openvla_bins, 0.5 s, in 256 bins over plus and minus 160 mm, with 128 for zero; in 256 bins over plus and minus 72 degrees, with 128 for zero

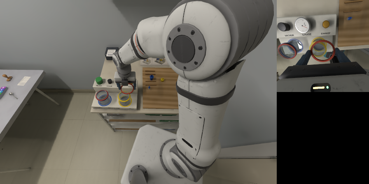R -70 -28 655, 1 55 84, 100 0 -1, 84. Base. Head 20 57. Camera 717, 0 -54 -84

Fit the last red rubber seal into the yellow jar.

109 146 129 128 128 128 172 128 128 128 128 128
